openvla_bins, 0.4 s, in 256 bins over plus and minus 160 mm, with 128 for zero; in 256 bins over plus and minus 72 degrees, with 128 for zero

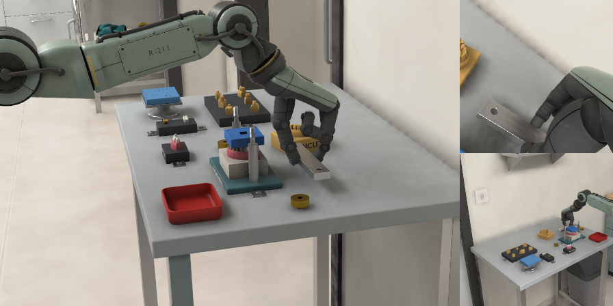R 130 1 1289, 4 94 34, 98 -10 17, 11, tips 19 36 148, 21 77 150, 8 54 76, -13 52 67. Camera 495, -4 -94 -34

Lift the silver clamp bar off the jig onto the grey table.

130 147 134 128 128 128 0 126 118 131 126 138 131 128 128 128 128 128 128
